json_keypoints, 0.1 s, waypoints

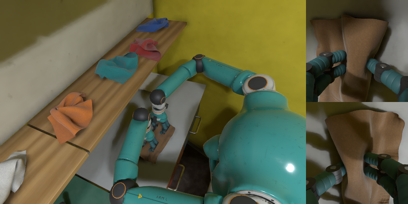R 441 -127 853, 0 3 -100, -100 10 0, 19, tips 0 -19 145, 12 18 146, -12 18 146. L 457 -11 855, 1 -2 -100, 100 -8 1, 28, tips 0 23 145, 12 -23 146, -12 -23 147. Base. Camera 173 393 1659, 34 -61 -71, -91 -42 -7
{"right": {"points": [440.9, -130.6, 972.5, 460.7, -129.0, 852.6, 421.5, -125.1, 852.6], "thumb": [0.0, -18.7, 144.9], "index": [11.5, 17.8, 146.2], "middle": [-11.5, 17.8, 146.2]}, "left": {"points": [456.2, -8.4, 974.6, 481.0, -12.5, 854.8, 432.9, -8.8, 854.5], "thumb": [0.0, 22.5, 145.1], "index": [11.5, -23.0, 146.4], "middle": [-11.5, -22.6, 146.7]}, "base": [0.0, 0.0, 0.000]}

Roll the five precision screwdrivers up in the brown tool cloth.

{"right": {"points": [442.5, -131.0, 971.1, 460.4, -129.0, 850.9, 422.2, -125.2, 851.4], "thumb": [0.0, -18.5, 144.8], "index": [11.5, 18.5, 146.2], "middle": [-11.5, 17.6, 146.2]}, "left": {"points": [457.7, -8.7, 972.0, 480.3, -12.5, 851.9, 433.4, -8.7, 852.2], "thumb": [0.0, 22.0, 144.6], "index": [11.5, -22.9, 146.5], "middle": [-11.5, -22.4, 146.7]}, "base": [0.6, 0.1, 0.000]}
